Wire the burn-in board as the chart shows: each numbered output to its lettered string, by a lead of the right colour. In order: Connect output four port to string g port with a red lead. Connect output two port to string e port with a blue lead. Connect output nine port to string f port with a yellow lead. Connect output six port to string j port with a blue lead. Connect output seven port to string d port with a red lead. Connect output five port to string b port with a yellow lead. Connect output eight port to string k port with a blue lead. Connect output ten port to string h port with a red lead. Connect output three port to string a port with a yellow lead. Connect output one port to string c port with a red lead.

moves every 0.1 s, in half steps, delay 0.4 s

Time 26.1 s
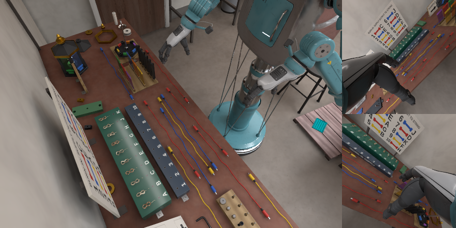C556 R506665432500600500409500459096t515488623i521606624m504606625e544647507 L580655368500600500591500541096t515512623i521394624m504394625e658651367

hold
B503503502
B512510507
B523520513
B532528518
B539534522
B542537524
B541537524
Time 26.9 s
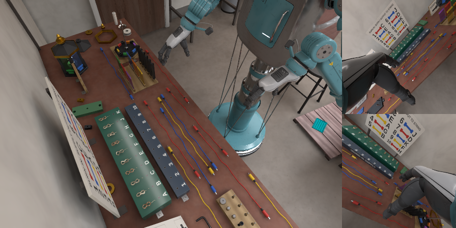C556 R505664427500600500409500458096t515488623i521606624m504606625e543647503 L580654364500600499591500542096t515512623i521394624m504394625e658651364

B538534522
B531528518
B522519513
B511509507
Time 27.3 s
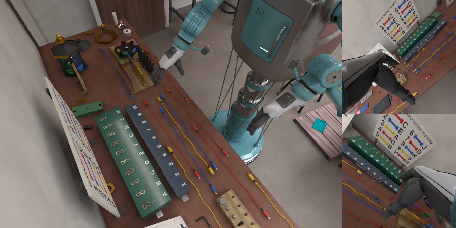C556 R499665396500600500412500452096t515488623i521606624m504606625e532647478 L578655338500600500588500548096t515512623i521394624m504394625e657651347

hold
hold
hold
hold
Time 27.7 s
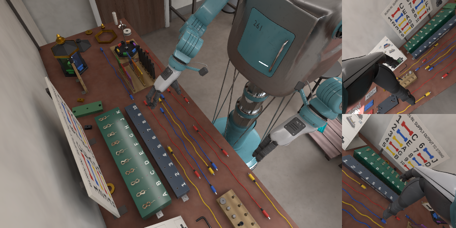C556 R496665373500600501415501447096t515488623i521606624m504606625e524646454 L578655320500600500585500553096t515512623i521394624m504394625e656651331

hold
hold
hold
hold
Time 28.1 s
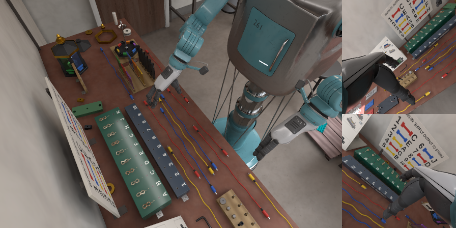C556 R497665375500600500415500447096t515488623i521606624m504606625e524647454 L578655321500600500585500553096t515512623i521394624m504394625e656651331

Li499500500m500508500
Li497500500m500530494
Li495500500m501553474
Li495500500m502551453
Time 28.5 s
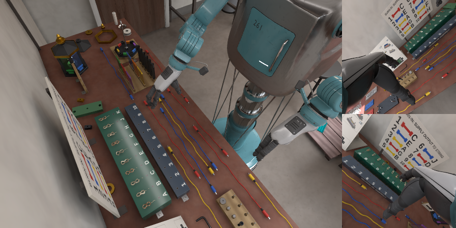C556 R496665374500600500415500447096t515488623i521606624m504606625e524647454 L578655321500600500585500553096t515512623i521394624m504394625e656651330

Lm501531457
Lm501510475
Lm501502491
hold
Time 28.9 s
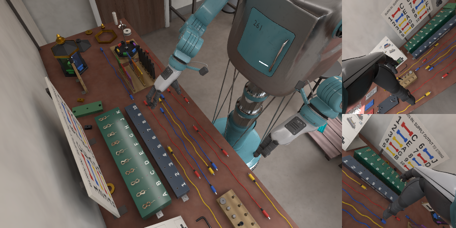C556 R496665374500600500415500447096t515488623i521606624m504606625e524647454 L578655321500600500585500553081t515512623i517395624m505437610e656651330

Lm500500499
Rm500499500
Ri498500500m500488501
Ri496500500m500457488
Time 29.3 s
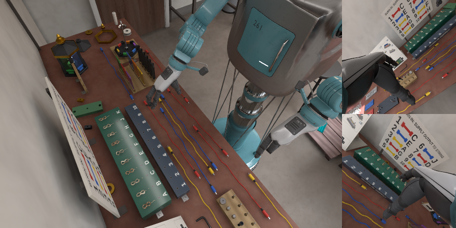C556 R496665374500600500415500447096t515488623i521606624m504606625e524647454 L578655321500600500585500553072t515512623i515395624m506456574e656651330

Ri495500500m501442464
Rm502456455
Ri498500500m502480465
hold
Rm500498493
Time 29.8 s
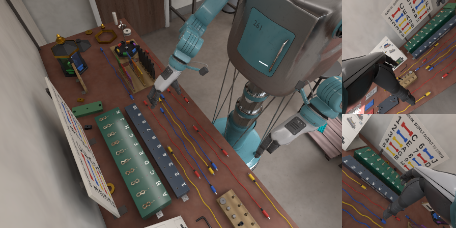C556 R496665374500600500415500447088t515488623i518605624m504576621e524647454 L578655321500600500585500553072t515512623i515395624m506456574e656651330

Rm500499495
hold
R500500503t500503501i500498501 L499500501t500497501i500508502
R501496516501500501500t500508501i499492501e486494515 L490498504499500499500t500492502i500514502
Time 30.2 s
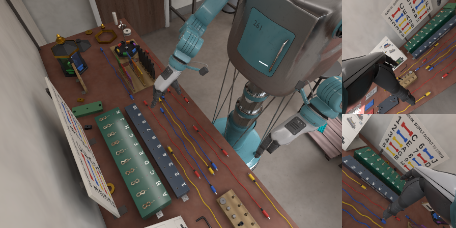C556 R496665374500600500415500447072t515488623i516605624m506544579e524647454 L578655321500600500585500553072t515512623i515395624m506456574e656651330

R500490533504500502500t500511501i499489501e474488531 L480498510496500498500t500489501i500516501
R497484554505500503500t500512501i500488501e462482547 L466496516495500497500t500489501i500512500e465488475
R497482569507500505500t500512500i500487500e464484556 L456494520493500495500t500490500i500510500e452480465
R497480581510500505500t500511500i500487500e474492561 L451494523492500494500t500490500i500512500e440478465
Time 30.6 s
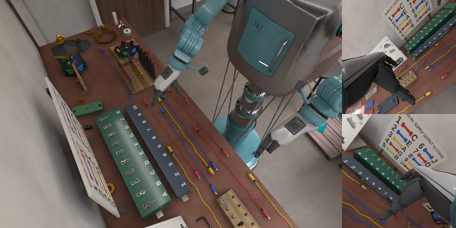C556 R496665375500600500415500447070t515489623i516604624m506543574e524647454 L578655321500600500585500553068t515511623i515399625m506456574e656651330

R496478586510500505500t500511500i500489500e482494558 L448494525490500495500t500490500i500511500e432476469
R496476589514500506500t500512500i500488500 L446496527488500492500t500490500i500511500e428472470
R498476588516500509500t500511500i500488500 L446496527484502491500t500491500i500512500e421468474
R498478582522500513500t500509500i500488500 L448496525479502489500t500491500i500511500e413468481
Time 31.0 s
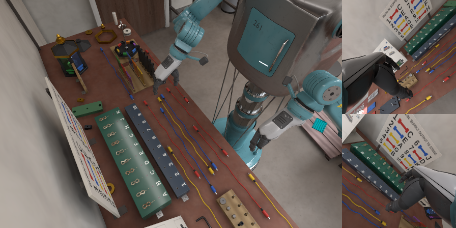C556 R496661387496600505415499447046t515504625i515588625m506543574e517644463 L570654324503600495585500553046t515497625i515416626m506456574e648649325

R500480569526500514500t500509500e465456536 L450496525477502486500t500491500i500506500e411450478
R503484551529500514500t500509500i500495500e440406529 L459496523474502483500t500490500i500504500e419412463
R501490537530502516500t500502499i500496499e435376515 L472498517471500483500t500489500e425380457
R500494530530502516500t501511497i502485496m500500498e447374494 L481502512471500483500t500493498i501509498m500500499e427374469
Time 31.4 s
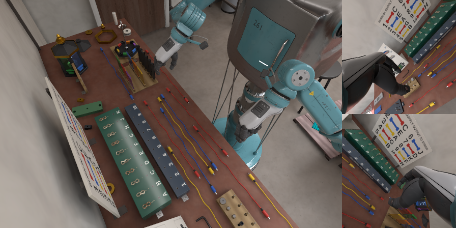C556 R495656406490598514415499447026t515517625i515573625m506543574e514642476 L559653329510598484585500552027t515486625i515430626m506456574e632643319

R502496523529502517500t500504500i500498500m500501500e462384478 L485502508474500483500t500498499i500500499m501500500e427384490
R502496520527500516500t500507499i500495499m500500499e477394465 L487502509474500483500t500498500m500500501e426392507
R500496518526500514500t501516496i502488496m500500498e487408461 L487500509474500483500i499496501m500500501e429408520
R498498513518502508500t500499500i500502500m500500501e494444473 L493500504482500489500e457446517
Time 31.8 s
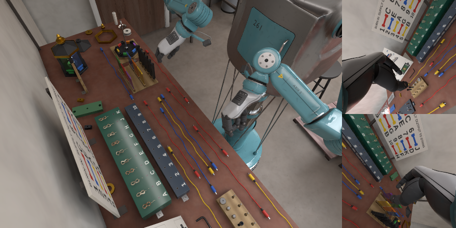C556 R495653417478591534415500447014t515525624i515566625m506543574e504625482 L551652333521591465585500552013t515474625i516436626m506456574e614626312

Rt499495502i498507502
L500500500
Ri499505501
hold
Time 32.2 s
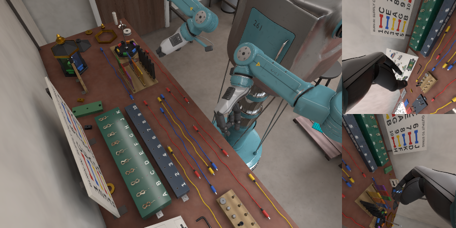C556 R494652422468580551415499447000t516538622i517553622m506543572e498603476 L549652334532579448585500552010t516471625i515436625m506456575e598603313

R500506500i500501500e500506500 L500506500e501508499
R500518500e499516499 L500516500e500518497
R500530500e496528498 L500530500e497528497
R500540500e495536497 L499540499e495536497
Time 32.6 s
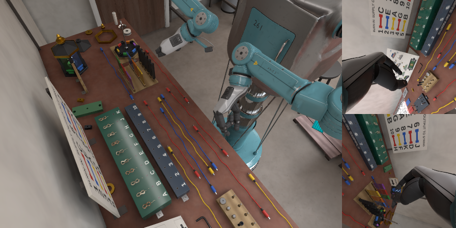C556 R494652422468579552415500448009t515530625i515563625m506544574e498600474 L549652334532579447585500553010t516471625i515436626m506456575e596601314

R500548500e495542497 L499548499e495540497
R500552500e495542494 L500554500e495542497
R500550500e495538494 L500550500e493540498
R500542500e495536494 L500542500e495536497
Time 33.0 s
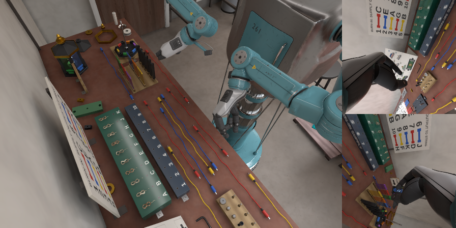C556 R494657422468579552415500448010t515529625i515564625m506544574e497604474 L549657334532579448585500552010t516471625i515436626m506456575e596604314

R499536499e493532495 L500536500e495530497
R500536500e493530495 L500536500e493530495
R500540500e493534495 L500540500e492534497
R500540500e493534495 L500538500501500499500e492532497
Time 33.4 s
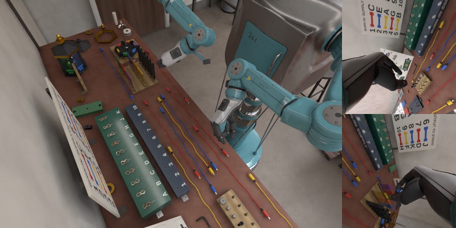C556 R494668422468579552415500448010t515529625i515564625m506544574e496613473 L549668334532579448585500552010t516471625i515436626m506456575e595613313

R500540500501500499500e492532494 L500540500e492532497
R500540500e492534494 L500542500e490534495
R500542500e491534492 L500542500e489536497
R500544500e491536492 L500544500e489536497
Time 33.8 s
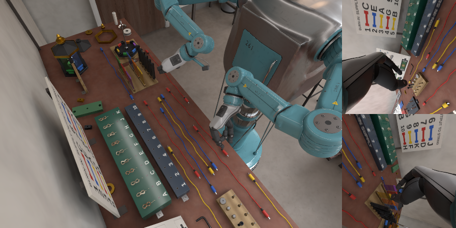C556 R494676422468579552415500448010t515529625i515564625m506544574e495620472 L549676334532579448585500552010t516471625i515436626m506456575e593620312

R500540500e491534492 L500540500e489534497
R500542500e491534492 L500540500e486532496
R500544500e491534490 L500544500e486534496
R500542500e491532490 L500542500e486534496
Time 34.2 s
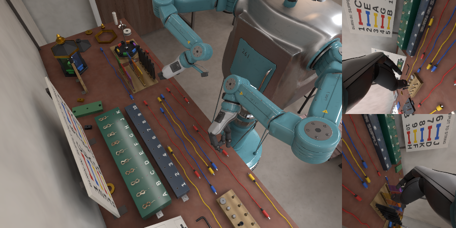C556 R494685422468579553415501448010t515529625i515564625m506544574e493627470 L549685334533579448585499552010t516471625i515436626m506456575e591627311

R500534500e489528491 L500534500e486530496
R500524500e491524492 L500524500e489524497
R500512500499500501500 L500512500499500501500
hold
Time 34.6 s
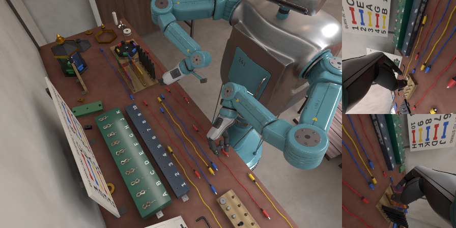C556 R494694422469579553415501448010t515529625i515564625m506544574e491635468 L549694334533579448585499552010t516471625i515436626m506456575e589635310

L501500501
hold
hold
hold
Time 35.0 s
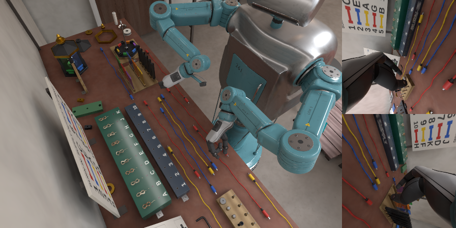C556 R494698422468579552415500448010t515529625i515564625m506544574e490639467 L549698333532579448585500552010t516471625i515436626m506456575e587640309

R504510507505498503500e500498492 L505512512496500498500e479490513
R506524516508498506500e502496485 L513524523492498497500e456480531
R509536525511496509500e504496475 L519536537488496495500e434478556
R510546532513496512500e506496465 L524546545485494492500e421484576
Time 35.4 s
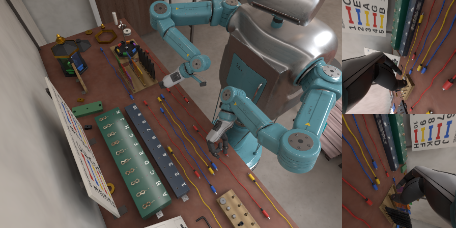C556 R494698422468579552415500448010t515529625i515564625m506544574e490639467 L549698334532579447585500552010t516471625i515436626m506456575e587640310

R511552533513496512500e508500455 L526552547482494492500e420498587
R511552530513496512500e510508451 L526552544483494493500e430514587
R509544525511498509500e510512457 L521544535489496494500e452522569
R506532516508498506500e507512469 L514532525492496494500e469520549
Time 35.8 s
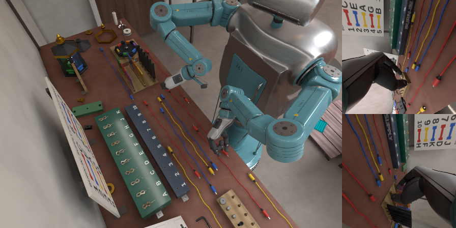C556 R495704427463574556416499446010t515529625i515564625m506544574e490639464 L552704339535574443584501554010t516471625i515436626m506456575e578636316

R504518507e505510485 L506518513
Re502502496 L502506506
hold
R500500500
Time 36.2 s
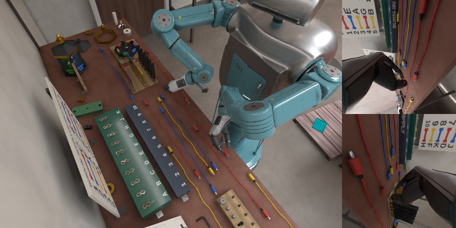C556 R497714433456565562417497444010t515529625i515564625m506544574e492640454 L557714347541565436582503557010t516471625i515436626m506456575e564638333

R500502500 L500504500
R501514501 L500516500
R503528503 L501526499
R501530501 L501528499
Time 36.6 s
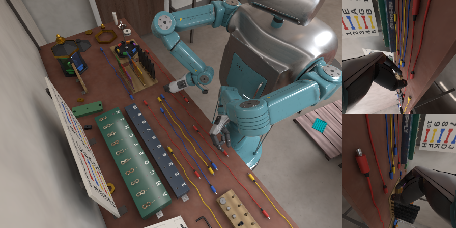C556 R497715433455564562418497443010t515529625i515564625m506544574e493641452 L558715349542564436582503557010t516471625i515436626m506456575e562640337

R500524500 L500526500
R500520500 L500520500
R500518500 L500516500
R500512500 L500512500
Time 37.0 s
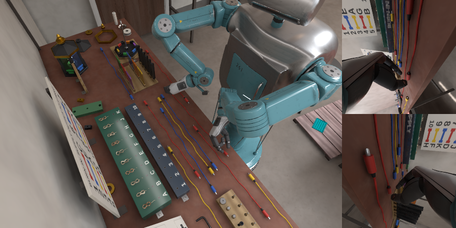C556 R498719434455564562418497443010t515529625i515564625m506544574e493643452 L558719348542564436582503557010t516471625i515436626m506456575e562642337

R500508500 L500510500
hold
hold
Rt502500500
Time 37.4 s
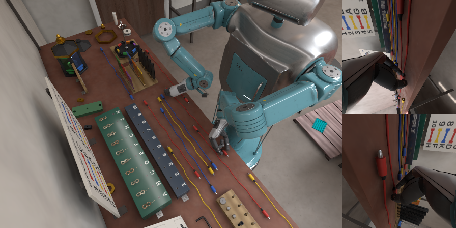C556 R497723434455564562418497443010t515529625i515564625m506544574e493647451 L558723348542564436582503557010t515471625i515436626m506456575e561646338

hold
Rt502504500i500499501 Lt502496500i500504500
Rt501506500i500497501 Lt502494500i501506500
Ri500495500 Li501506500
Rt502506500i501493500 Lt502494500i501507500
Rt501506500i501493500 Lt501494500i501508500
Rt501504500 Li501509499
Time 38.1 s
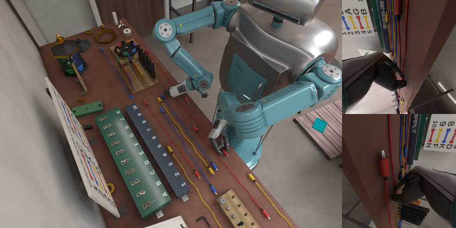C556 R498723434455564562418497443009t514530625i515564625m506544574e493647451 L558724349542564436582503557009t513470624i515436626m506456575e561646338

Rt501505498i501494497m500500499 Lt501497499i501507498m500500499
Rt502508497i502490496m500500497 Lt502493497i502510496m500500498
Rt502510496i502489495 Lt502490496i502514495m500500497
Rt502511497i502489497m500500497 Lm500500497
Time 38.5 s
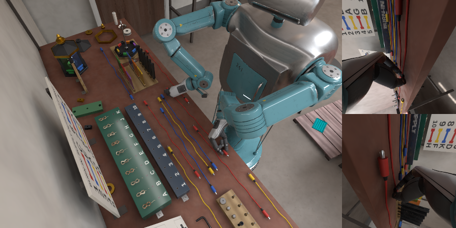C556 R498723434455564562418497443002t514535625i515560627m506544574e493647451 L558723348542564436582503557002t514465625i515440627m506456575e561646338

R500502500m500500497 Lt502490497m500500497
Rm500500497 Lm500500497
Lm500500497
R499500499t502512496i502488496m500500497 L500500500t502489497i503515495m500500497
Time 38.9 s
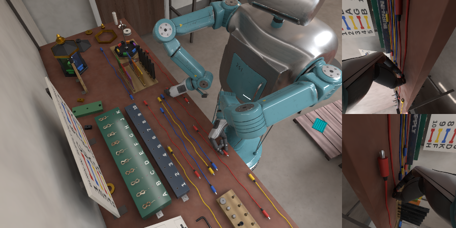C556 R497723434455564562418497443001t514536625i516559626m506544572e493647451 L558723348542564436582504557000t514464624i515441627m506456573e561646338

R493488495497500497500t502513496m500500497 L490488495504500502500t502488496i503516494m500500497
R488470489493500495500i502487495m500500497 L478470490508500503500m500500497
R477450480488500489500t501509497i501491497m500500497e490440533 L464450484514500506500t501491497i501511496m500500497
R469438471482500486500t501506498i501494498e490426549 L455438476519500510500t501493498i501507498m500500497e532424452
R461436462477500483500 L452436473526500514500i501507498m500499499
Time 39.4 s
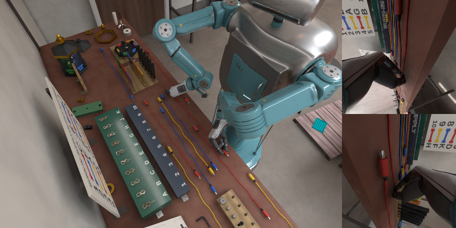C556 R497723434455564562418497443000t514536625i516558626m506544568e493647451 L558723348542564436582504557000t514464624i516442627m506456568e561646338

R454440458471502480500t501507498 L453440475530500519500t501491498
R451448458470502478500m500500501 L457448476531502520500t501492498m500500501
R451452458470502478500 L459452475531502520500
R453456456470502478500t501508498i501493498 L462456475531500520500
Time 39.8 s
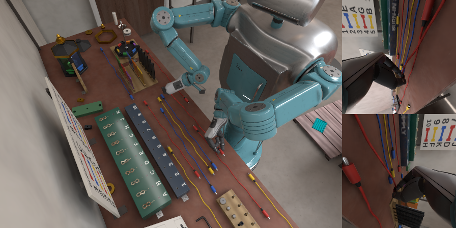C556 R493714429460572556417498444001t514535625i516558626m506544565e491636458 L550714345539572442582502557001t514466625i516443626m507456565e565635331

R454458455469502480500e504484550 L463460477531500520500
R453460453467502481500t501507498e505490539 L462464478530500522500e562488461
R453464451467502481500 L459466478530500522500
R453468448469502480500t501508498 L456468480531500520500
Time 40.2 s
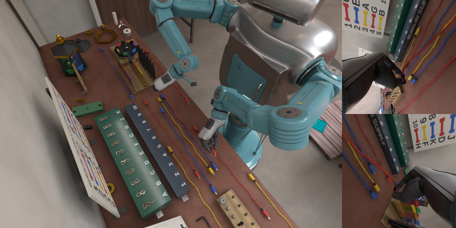C556 R484703420473588540416499445001t514535625i516558626m507544565e491627474 L541703341527588461582500557001t514465625i516442626m507456565e579624318

R454472445470502481500t501509497i501492497 L453472480531500520500t501491498m500500501
R454476439468504483500t501510497i501490497m500500499 L450476480530500522500t501492498
R457480437467504481500t502511497i502489497m500501498 L449480481530500522500t501491497i501509497
R457484434467502481500t502512496i502488496e495514480 L446486484530500522500t501490497i501510497m500500499
